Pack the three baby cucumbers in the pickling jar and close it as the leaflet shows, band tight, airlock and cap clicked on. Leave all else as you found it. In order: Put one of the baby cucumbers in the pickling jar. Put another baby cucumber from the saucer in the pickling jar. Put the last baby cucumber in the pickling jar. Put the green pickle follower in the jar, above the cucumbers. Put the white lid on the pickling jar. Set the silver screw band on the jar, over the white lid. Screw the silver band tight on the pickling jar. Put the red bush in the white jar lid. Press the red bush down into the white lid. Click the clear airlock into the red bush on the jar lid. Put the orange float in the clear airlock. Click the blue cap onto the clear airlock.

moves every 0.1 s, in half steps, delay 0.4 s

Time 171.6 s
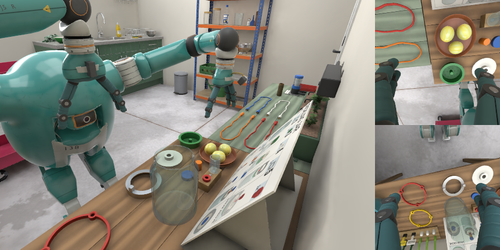C528 R445551368501600500569499572126t500425646i512574647m488574647e394508315 L535570425500600500431500428126t500575645i512426647m488426647e512526495

hold
R500496500 L500496500
R500486500e511508495 L500486500e502496499
R498472501e516506494 L500472500e503486501
R498462501499500498500e515494497 L500462500e500474500
R499454503e511482502 L500452500499500498500e502470499
R500444500e511474505 L498442501e501468497
R500446500e506470506 L498446501e499464498
R500456500e502468506 L500454500e499462498
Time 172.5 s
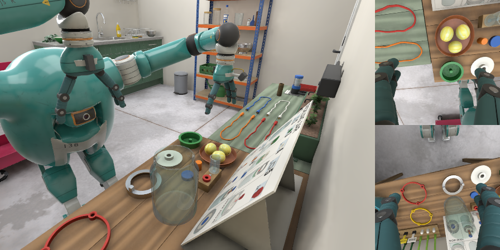C528 R445544368502600500569499572126t500425646i512574647m488574647e396508315 L535563425500600499431499428126t500575645i512426647m488426647e512523494

R498458501e499466506 L500456500e497462499
R499458503499500498500e497466507 L500458500499500498500e498464501
R499458503e497464507 L500458500e497462502
R500456500e494460509 L500456500e496458501
R499456498e492460510 L500456500e496458501
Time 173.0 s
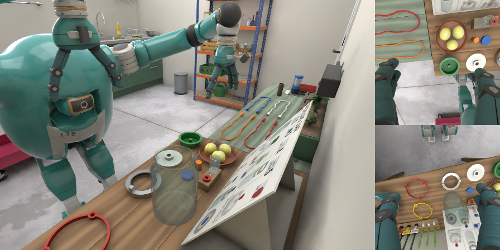C528 R445532369502600500569499572126t500425646i512574647m488574647e397500316 L534550425501600499431500428126t500575645i512426647m488426647e512513494

R498456501e491460511 L498456501500500500500e494458502
R499454503e488456515 L498452501e491456501
R498456501499500498500e486458514 L499454503e490456499
R499462498e486464514 L500462500500500500500e492464498
R500468500500500500500e487472516 L500470500e492472496
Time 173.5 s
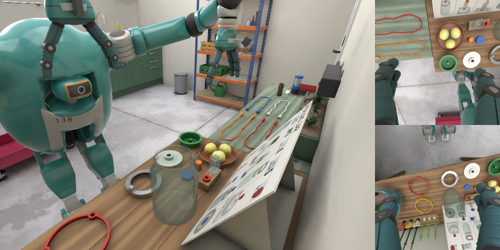C528 R445520369502600499569499572126t500425646i512574647m488574647e396489319 L534538425502600498431500428126t500575645i512426647m488426647e511502494

R502472499501500502500e485474520 L502474499e489472495
R503478498501500502500e480476523 L502480499501500502500e486472493
R504494495502500503500e489496517 L501498497502500503500e492490488
R504506495e501512504 L502510496e499506491
L503514498503500501500
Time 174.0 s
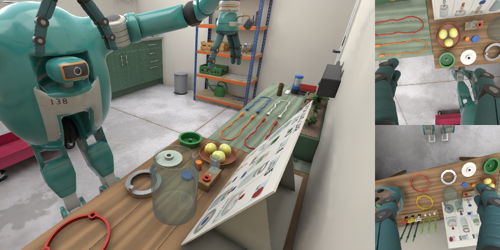C528 R445509369503600499569499572126t500425646i512574647m488574647e392479323 L534527425501600498431500428126t500575645i512426647m488426647e508492493

R502498499
R498492501499500498500 L498488501499500498500
R497494502
B502499503
B512497514
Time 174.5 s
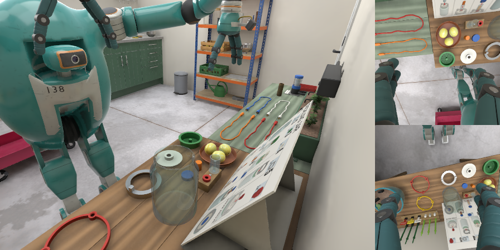C528 R446510368501600500569499572126t500425646i512574647m488574647e391480325 L535528425500600500431500428126t500575645i512426647m488426647e508492491

B526493531
B538490546
B542489550
B536491543
B522495526
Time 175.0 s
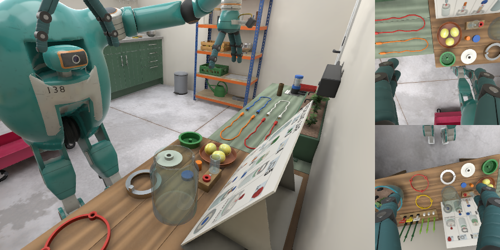C528 R452509367501600500564499577126t500425646i512574647m488574647e398480321 L538528429500600499436500424126t500575645i512426647m488426647e508492492

hold
hold
hold
hold
hold
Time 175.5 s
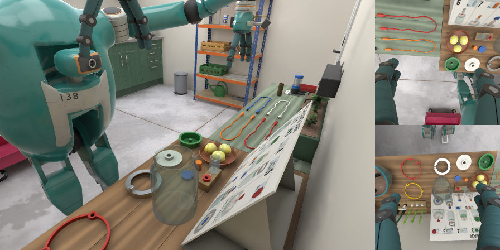C528 R469510362500600501556499583126t500425646i512574647m488574647e421480311 L547528433500600500444500417126t500575645i512426647m488426647e509492494

hold
hold
hold
hold
hold
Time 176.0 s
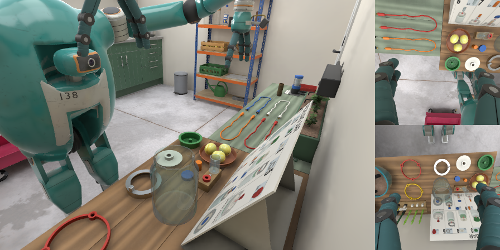C528 R467509363501600501556499583126t500425646i512574647m488574647e420480311 L546528433500600500444500417126t500575645i512426647m488426647e508492494

E499508
E498531
E496565
E494598
E492619
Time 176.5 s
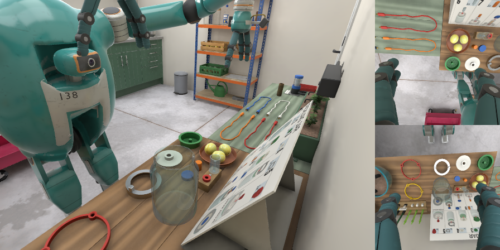C528 R467509363501600501556499583126t500425646i512574647m488574647e420480311 L546528433500600500444500417126t500575645i512426647m488426647e508492494

E492623
E493610
E495581
hold
hold
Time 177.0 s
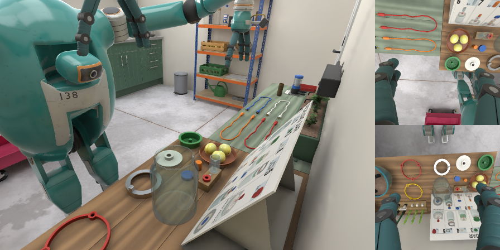C528 R467509363501600501556499583126t500425646i512574647m488574647e420480311 L546528433500600500444500417126t500575645i512426647m488426647e508492494

hold
L500500500
hold
hold
hold
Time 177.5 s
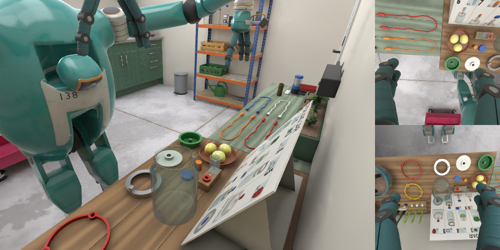C528 R467509363501600500556499583126t500425646i512574647m488574647e420480311 L546528433500600500444500417126t500575645i512426647m488426647e508492494

R496516493505514506500e492500493 L495510496t500492500i500508500m500508500
R493532486512530514500e486512482 L490522489500502500500t500488500i500512500m500512500
R489550479519544519500e481532472 L487534484t500489500i500512500m500512500
R486562473525554523500 L485542479500504500500t500491500i500511500m500511500
R483566471530560523500 L481548476t500493500i500511500m500511500
R483568471531562520500 L478554475500504500500t500494500i500511500m500511500
R481568472533560517500 L477554473500504500500t500494500i500511500m500511500
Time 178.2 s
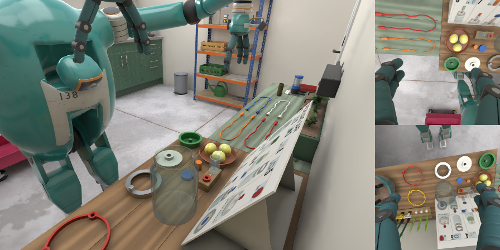C528 R466515360493599509571498570126t500425646i512574647m488574647e418483308 L544532431500600500443500418111t500565646i512437647m488437647e509493494

R480568470537560510500 L477554473500504500500t500494500i500511500m500511500
R480570470538562508500 L477558473500504500500t500493500i500511500m500511500
R478570471538562503500e386558457 L477556473500504500500t500492500i500510500m500510500
R476570472539562498500e374552466 L477556473498504501500t500491500i500505500m500505500
R476570472538562494500 L478556475498504501500t500491500i500503500m500503500
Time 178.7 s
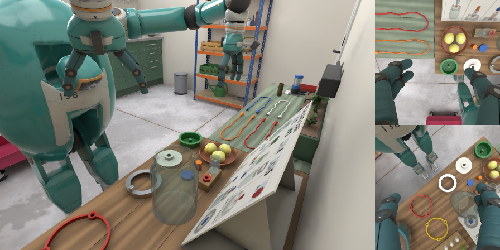C528 R461535353494588548599499515126t500425646i512574647m488574647e402500294 L538548424500600500440500420083t500554646i512454647m488454647e510499493

R476570474537560490500 L478558475500504500500t500491500
R476568476535560484500 L481556476500504500500t500492499i500510499m500510499
R477570478533562481500 L480558479500504500500t500498500i500501500m500501500
R477570478531562477500 L480558479500504500500t500490498i500507499m500507499
R480566479527558475500 L483556480500504500500t500500499i500496500m500496500
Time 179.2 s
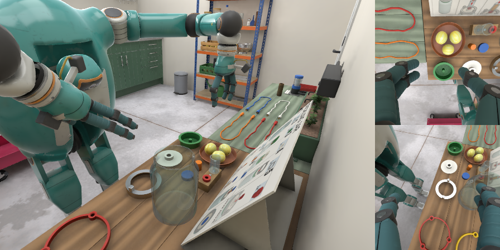C528 R456552346527568568593500464126t500425646i512574647m488574647e369515287 L533562417500600500437500422065t500543646i512461647m488461647e511506489

R481562481523556475500 L486552482t500501500
R482560482520554474500 L489546488500502500500
R483560484518552473500 L491542491500504500500
R484556486512546476500 L495536496
R487542489508538480500 L496526497
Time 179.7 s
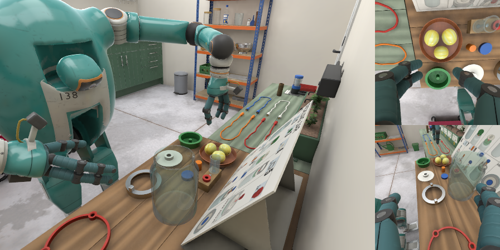C528 R452570339576537553557500418126t500425646i512574647m488574647e339526293 L528578411500600500435500424058t500538645i512463646m488463646e512514485

R492528493504526487500 L499518498
R496514497
hold
hold
hold
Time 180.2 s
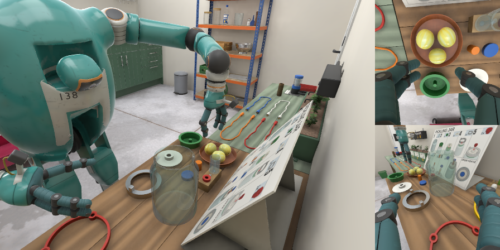C528 R449580336595518527528500404126t500425646i512574647m488574647e321552315 L527585410500600500433500425060t500539646i512462646m488462646e512519483

L501514502500494500500
L500532500500486500500
L499544498500482500500
L499548498500484500500
L500548500499490498500
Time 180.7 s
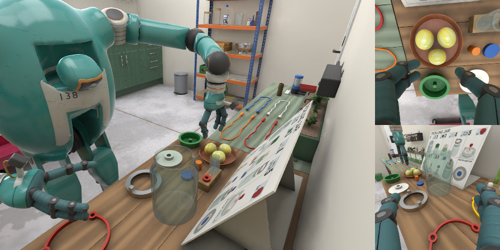C528 R449581335595517526527500404126t500425646i512574647m488574647e320553316 L527587410500600500436500423060t500539646i512462646m488462646e512519483

L500548500t500496500i500504500m500504500
L500542500t500488500i500512500m500512500
L500534500t500488500
L500520500t500492500i500507500m500507500
Lt500497499
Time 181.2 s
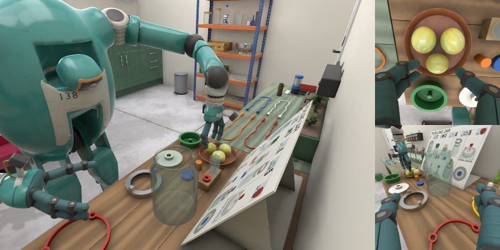C528 R449581336595518527527500404126t500425646i512574647m488574647e320553315 L527600410500600500444500417057t500538646i512464647m488464647e511526482

Lt500494498i500504499m500504499
Lt500492498i500506499m500506499
hold
Lt500491498i500507498m500507498
hold
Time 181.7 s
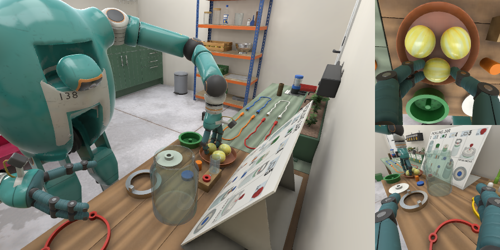C528 R449581335595518527527500404126t500425646i512574647m488574647e320553315 L527603410501600500444500417041t500529645i512471647m488471647e510528481

Li500507499m500507499
Li500506499
hold
hold
hold
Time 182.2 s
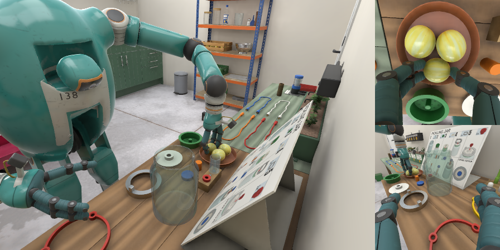C528 R449581335595518527527500404126t500425646i512574647m488574647e320553315 L527603410501600500444500417040t500529645i512472646m488472646e510528481

hold
L495478498501496502500
L490450494501494502500
L484426477500490500500
L472416463500484500500
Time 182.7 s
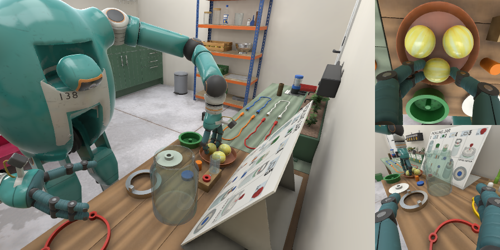C528 R449581335595518527527500404126t500425646i512574647m488574647e320553315 L527603410500600500444500417040t500529645i512472646m488472646e510528481

L469412448500482500500
L467416440500482500500e511466452
L467422431500482500500
L467426427500482500500
L465432423501482502500
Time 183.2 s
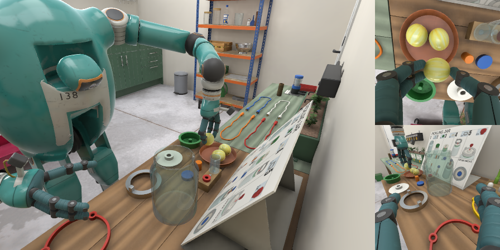C528 R449581335595517527527500404126t500425646i512574647m488574647e320553315 L522585403500600500453500412040t500529645i512472646m488472647e513521477

L466436421500482500500
L463442415498482501500
L462452414498482501500
L461462410500482500500
L459472407500482500500
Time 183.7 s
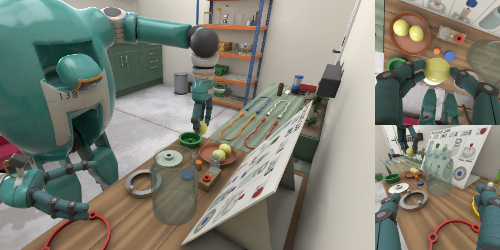C528 R449581335595518526527500404126t500425646i512574647m488574647e320553316 L513566384500600500469500405040t500529645i512472646m488472647e514514458

L459486407500482500500
L461500412500484500500
L469510431500486500500
L479512455497490499500
L489510479
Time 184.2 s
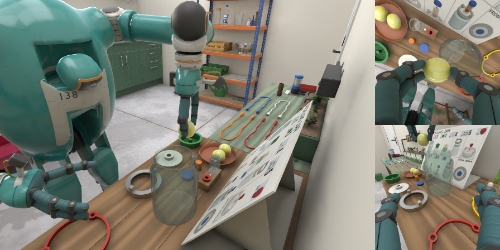C528 R449581335595518526527500404126t500425646i512574647m488574647e320553316 L501556357500600501487501401040t500529645i512472646m488472647e508509433

hold
L500500500500500500500
hold
hold
L501518497
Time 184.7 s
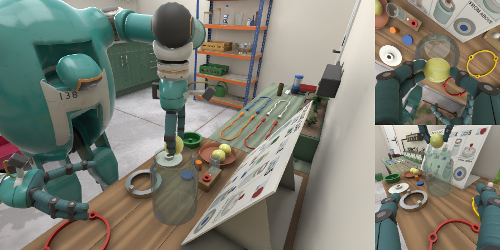C528 R449581336595518527527500404126t500425646i512574647m488574647e320553316 L497559349500600500493500400040t500529645i512472646m488472647e503510423

L501534497t500494499i500505499m500505499
L500540500t500498500i500502500m500502500
L500534500t500501500i500499500m500499500
L500520500t500502500i500498500m500498500
L500508500t500503500i500496500m500496500
Lt500503500i500496500m500496500
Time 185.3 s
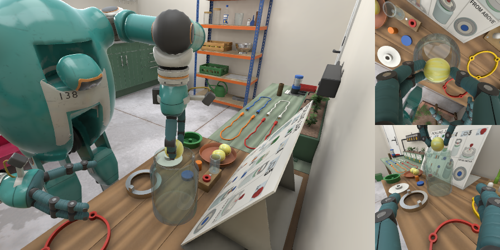C528 R449581335595518527527500404126t500425646i512574647m488574647e320553316 L497563348500600500493500400040t500529645i512472646m488472647e502513423

hold
L501498502t500503500i500497500m500497500
L503480501t500506500i500494500m500494500
L505458504500496500500m500495500
L520452526500490500500
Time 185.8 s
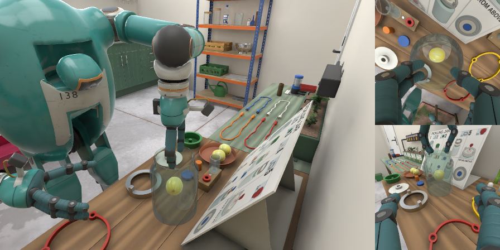C528 R449581335595518527527500404126t500425646i512574647m488574647e320553316 L497567348500600500493500400047t500533646i512468646m488468647e502514423

L535462551500484500500
L553480572500480500500
L561498583500478500500
L564512589501476502500
L564520589501476502500
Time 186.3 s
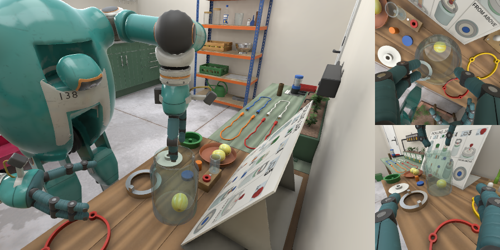C528 R449581335595517527527500404126t500425646i512574647m488574647e320553316 L501558354500600500500500400059t500538645i512462646m488463647e506510428

L563526587502476499500
L560532586502476499500
L558538583500476500500
L558542583500476500500
L560546582500474500500
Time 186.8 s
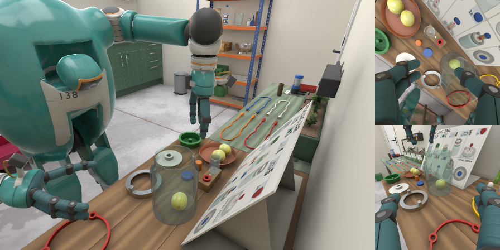C528 R449581335595518527527500404126t500425646i512574647m488574647e320553316 L516560374500600500519500402059t500539645i512462646m488462647e513511451

L556548579502476499500
L554554574502476499500
L548558567500478500500
L534554548500482500500
L517546525500490500500
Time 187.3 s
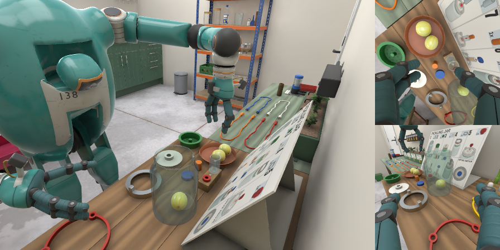C528 R449581335595518527527500404126t500425646i512574647m488574647e320553316 L532571397500600500541500409059t500539645i512462646m488462647e514515471

L506528508
L501510502500498500500
hold
hold
L498518501
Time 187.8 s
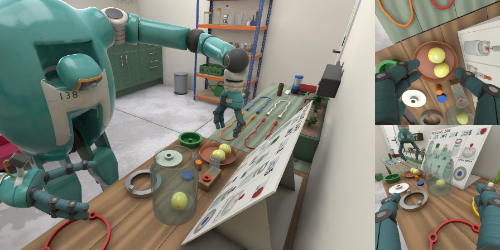C528 R449581335595518527527500404126t500425646i512574647m488574647e320553316 L541585409500600500554500416059t500539645i512462646m488462647e513520478

L497536499
L497548499
L499548498
L498548501
L498546501t500496500i500504500m500504500
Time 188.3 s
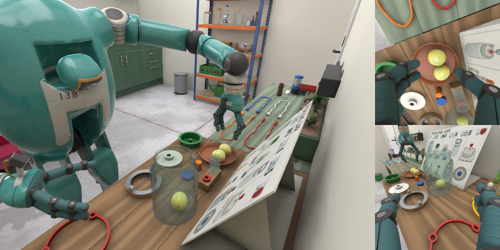C528 R449581335595518527527500404126t500425646i512574647m488574647e320553316 L541588409500600500555500416059t500539645i512462646m488462647e512522478

L499538498t500488500i500512500m500512500
L500532500t500488500m500512500
L500518500t500492500i500507500m500507500
Lt500498499i500502499m500502499
Lt500495498i500504499m500503499
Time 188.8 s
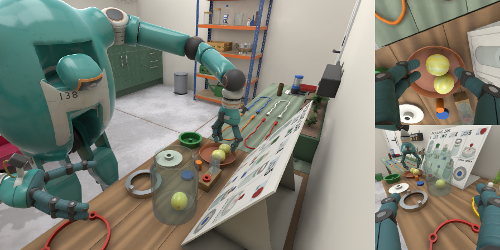C528 R449581335595518527527500404126t500425646i512574647m488574647e320553316 L541601409499600500555500417053t500535646i512465647m488466647e511528476

Lt500492498i500506499m500505499
L500502500i500505499m500505499
Lt500491498i500507499m500506499
Lm500507499
hold
L500498500
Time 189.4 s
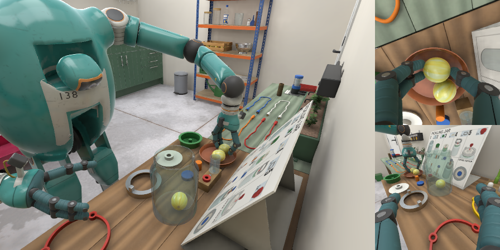C528 R449581335595518527527500404126t500425646i512574647m488574647e320553316 L541603409500600500555500417040t500528645i512471646m488472646e511529476

L499474498500498500500
L497446495500496500500
L488420477499492498500
L475412461500488500500
L464414442500486500500
L454422432501486502500
L449428427501486502500
L448428425500486500500
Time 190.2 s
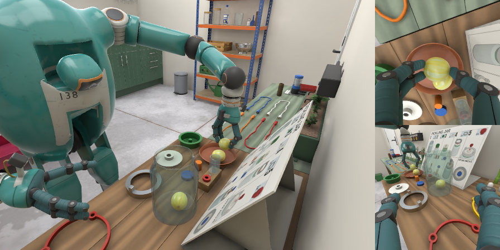C528 R449581336595517527527500404126t500425646i512574647m488574647e320553316 L539591406500600500559499419039t500528645i512472646m488472647e512523475

L446434426500486500500
L444438426500488500500
L442444422500488500500
L439450417501486502500
L437462413501486502500
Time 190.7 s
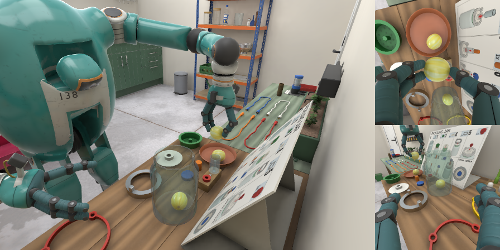C528 R449581335595518526527500404126t500425646i512574647m488574647e320553316 L526571388500600500569500427039t500528645i512472646m488472647e514516460

L437474413500486500500
L437488413498488501500
L442498417498488501500
L452508433499490498500
L466512452499492498500
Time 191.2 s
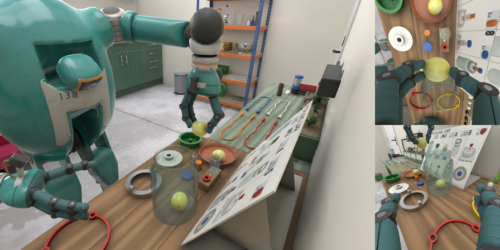C528 R449581335595518526527500404126t500425646i512574647m488574647e320553316 L510558366500600501577501436039t500528645i512472646m488472647e510511437

L484508477
L496502493
L500500500
hold
L500504500
